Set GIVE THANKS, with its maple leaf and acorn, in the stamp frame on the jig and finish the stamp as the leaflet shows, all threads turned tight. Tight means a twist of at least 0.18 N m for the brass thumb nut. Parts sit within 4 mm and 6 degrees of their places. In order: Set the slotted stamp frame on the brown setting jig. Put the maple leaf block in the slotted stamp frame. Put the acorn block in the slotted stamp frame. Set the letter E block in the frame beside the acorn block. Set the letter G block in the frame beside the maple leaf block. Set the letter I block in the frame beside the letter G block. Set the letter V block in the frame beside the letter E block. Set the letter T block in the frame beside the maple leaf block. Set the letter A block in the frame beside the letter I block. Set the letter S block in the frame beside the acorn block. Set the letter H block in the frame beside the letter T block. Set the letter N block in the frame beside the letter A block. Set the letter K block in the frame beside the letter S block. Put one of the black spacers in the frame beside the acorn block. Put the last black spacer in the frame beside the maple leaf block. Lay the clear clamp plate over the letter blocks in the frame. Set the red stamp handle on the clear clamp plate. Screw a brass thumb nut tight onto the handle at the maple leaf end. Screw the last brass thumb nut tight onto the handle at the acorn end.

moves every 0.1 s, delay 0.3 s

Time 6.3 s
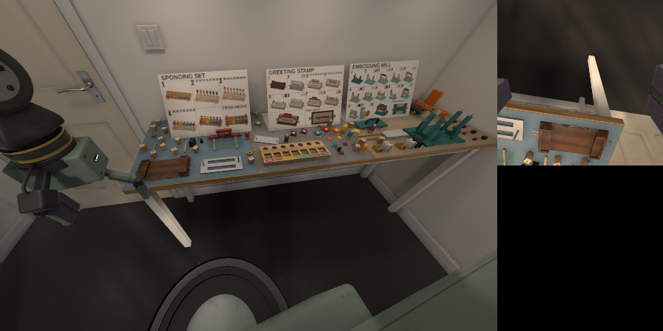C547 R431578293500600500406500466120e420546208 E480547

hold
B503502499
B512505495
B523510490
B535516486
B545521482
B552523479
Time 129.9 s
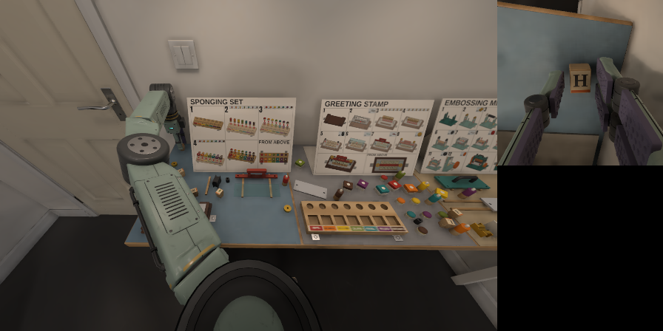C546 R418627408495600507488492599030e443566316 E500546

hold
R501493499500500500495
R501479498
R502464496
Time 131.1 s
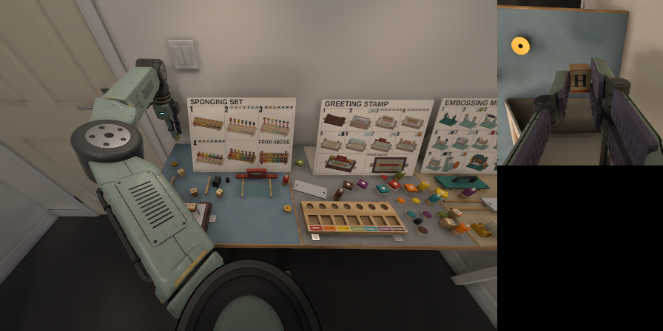C546 R420605398495600507502493600019e436552304 E500546

R508501436498534498500e475506440
R508500435498535499500
R508500436498534499500
R508501435499534498500
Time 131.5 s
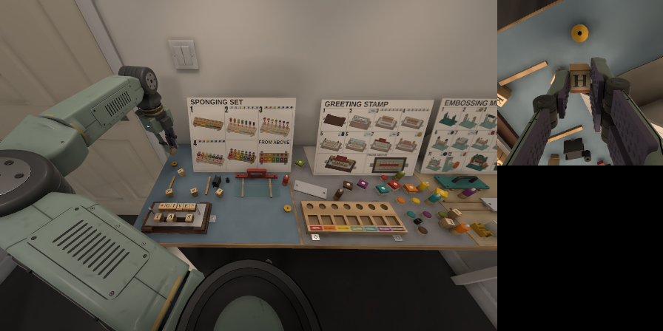C546 R424605372499600507546494589019e421549278 E500546

R508501435499534498500
R508500437500533498500
R509501437500533498500e502512441
R507504446500529498500e506509450
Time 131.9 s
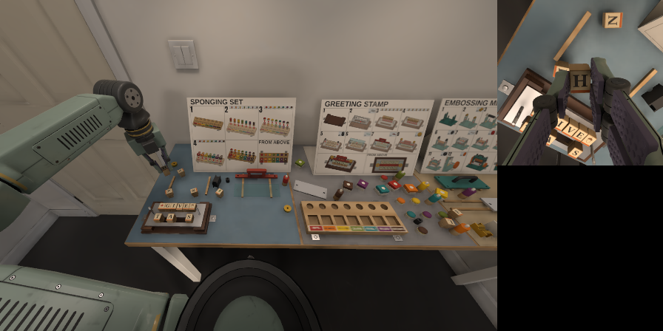C546 R427604344502600506583495555019e415551251 E500546

R506509458500524499500e505513462
R505516474500516499500
R503524488
R502522495499502499500
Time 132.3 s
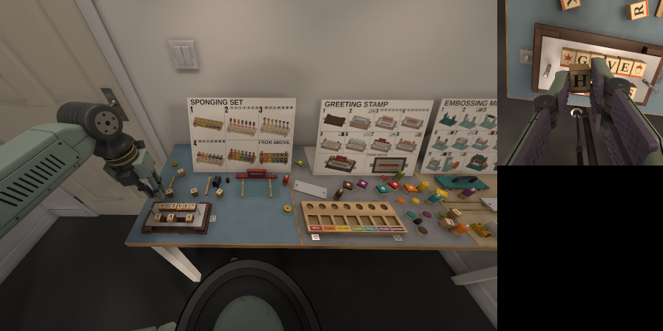C546 R431605319506600505599494512019e416556227 E500546

R501511499
R501503500
hold
R500500500
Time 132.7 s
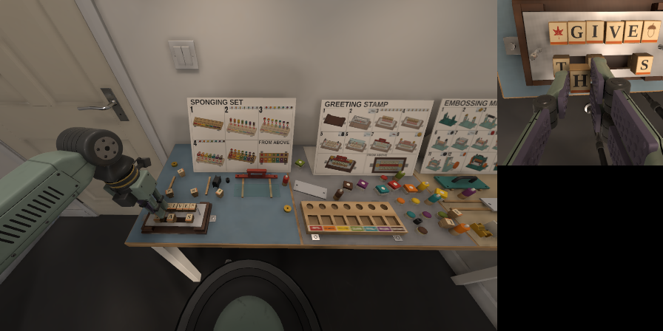C546 R432613312508600504600492498019e416562220 E500546

R499501500
R499503500500499499500
R500505500
R500505500
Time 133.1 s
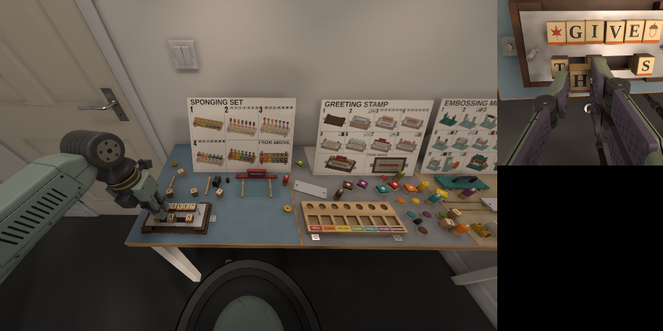C546 R433614312508600504600492498019e416562220 E500546

R500505500
R500505500
R500505500
R500505500
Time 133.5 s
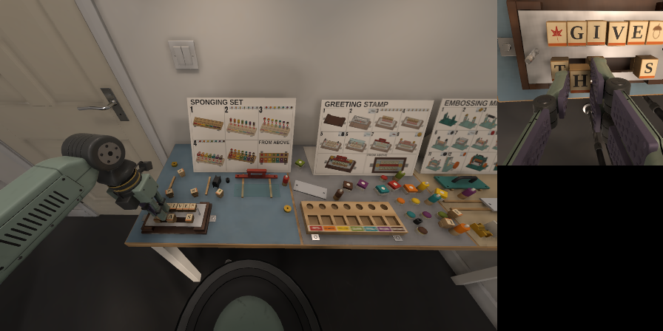C546 R432616312509600504600491499019e416563220 E500546

R500505500
R500505500
R500505500
R500504500
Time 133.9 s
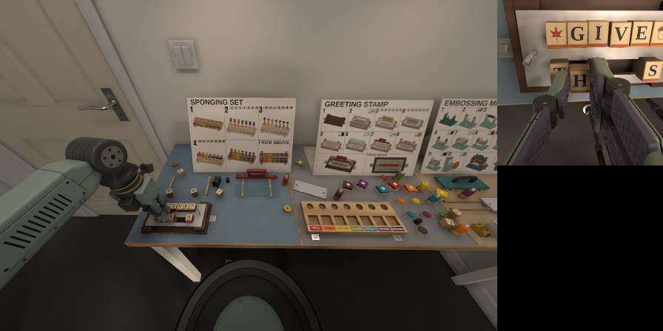C546 R432618312509600504600491499019e416564220 E500546

R500503500
hold
hold
hold
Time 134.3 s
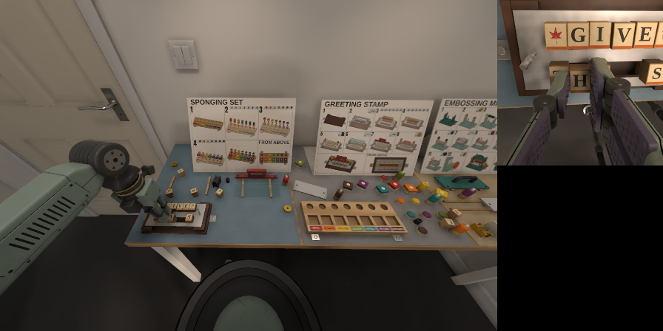C546 R432620312509600504600491499019e415565220 E500546

R500500500500500500510
R500500500500500500504
hold
hold
hold
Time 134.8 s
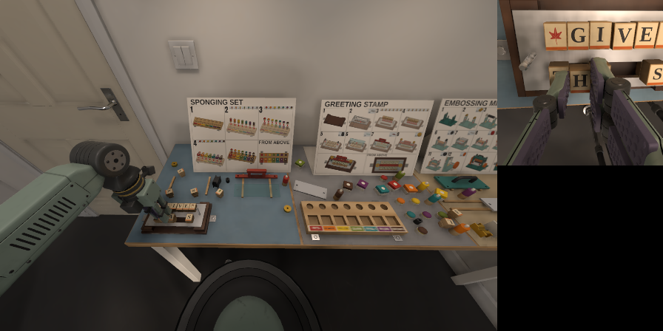C546 R432620312509600504600491499020e415566220 E500546

hold
R499487499
R498475501500499500512
R497475510499496501500
R498483522498492501500
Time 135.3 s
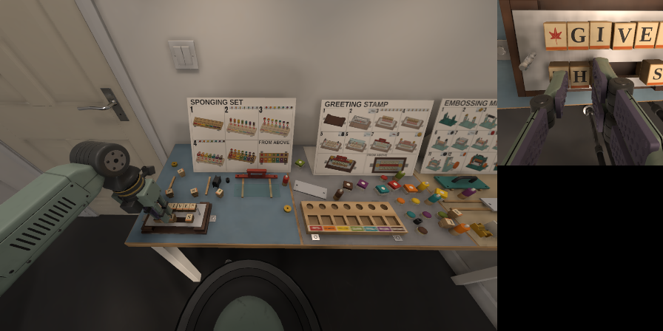C546 R432620312509600504600491499023e415566220 E500546

R499491537498487501500
R499496550498482502500
R499500556498479502500
R499501560498478502500
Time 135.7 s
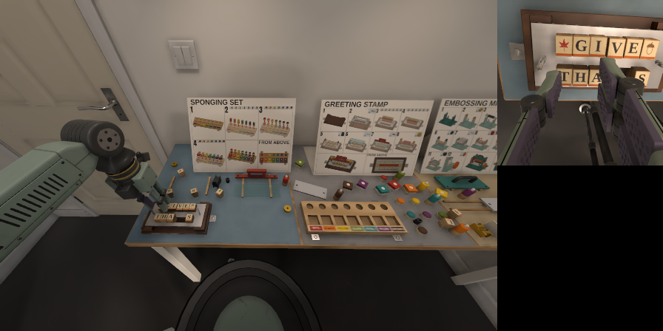C546 R431611318507600503599492507035e415560225 E500546

R499500561499477503500
R499501559499478504500
R499504554500479503500
R499510545500482503500
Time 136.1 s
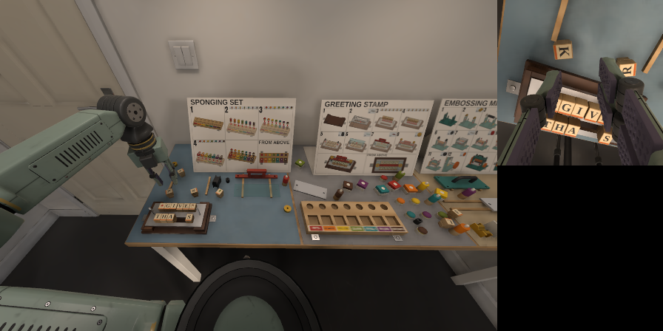C546 R431610342505600500593496537035e414553249 E500546

R499517527500490502500
R500522513
R500517503
R500507500
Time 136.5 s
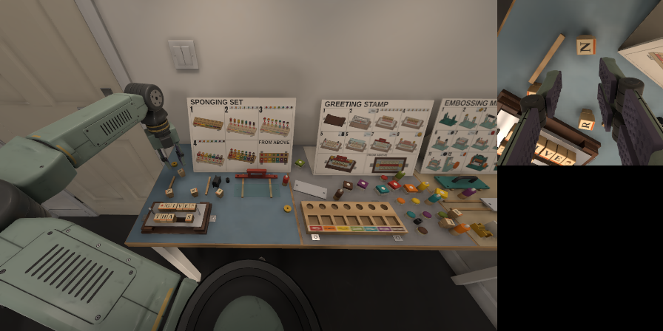C546 R430613363501600499579500561035e418552272 E500546

hold
hold
R497506502
R496513504
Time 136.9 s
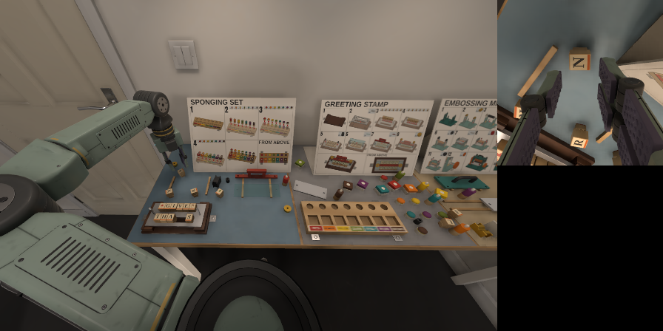C546 R430618364500600499578500562035e418555275 E500546

R497515504
R498514503
R499513501
R500512500
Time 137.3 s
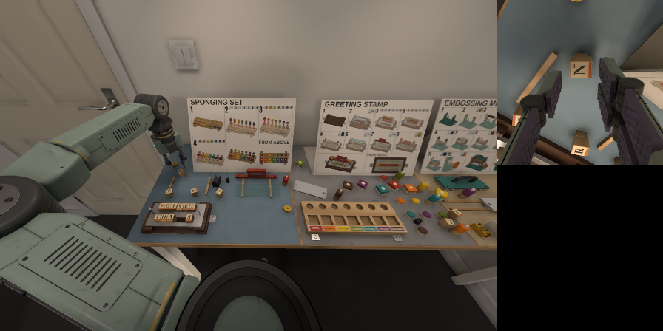C546 R429622365500600500578500562035e418556276 E500546

R500507500
hold
hold
R500500500500500500484
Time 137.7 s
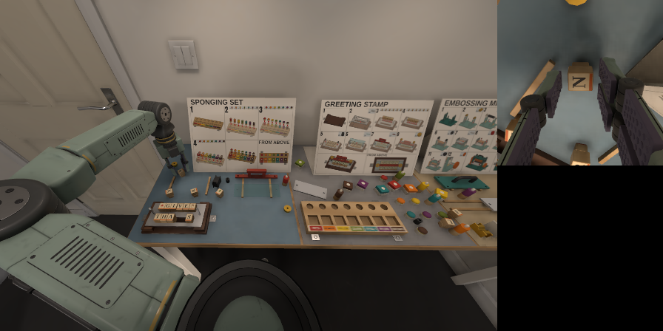C546 R429627366500600500578500562035e418559277 E500546

hold
hold
hold
hold
hold
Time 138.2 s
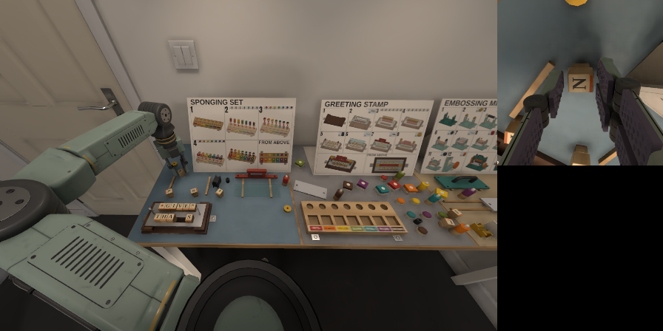C546 R429627366500600500578500562028e418559277 E500546

R500498500500500500495
R500486500
R500473500
R501461498
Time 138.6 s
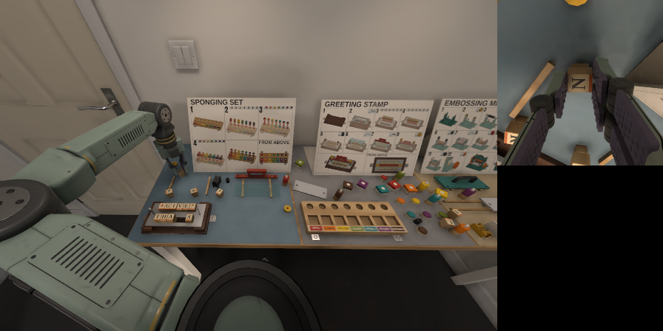C546 R429627366500600500578500562023e418559277 E500546

R501458495
R502467492500504500500
R503480489500510500500
R504488484500521500500
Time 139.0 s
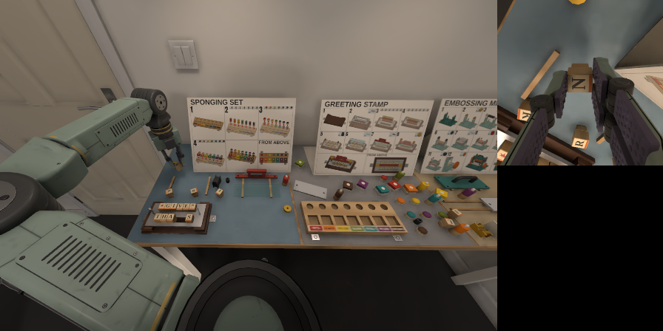C546 R429614365500600500578500562023e419554276 E500546

R506491478500532500500
R507495470500541500500
R509498463499547500500
R511500458499550500500e490514466
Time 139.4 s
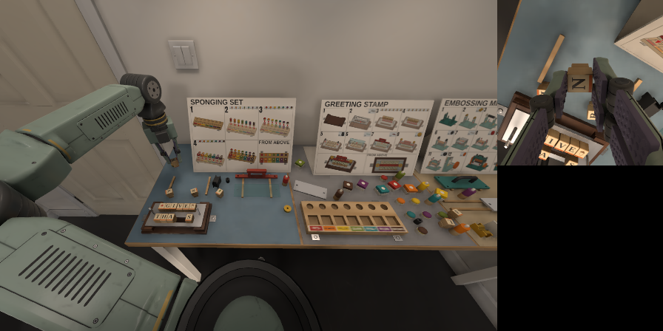C546 R431606360500600501590500543023e419550271 E500546

R511500458499550500500
R511501457499551500500
R511500458499551500500
R511500458499551500500e497513466
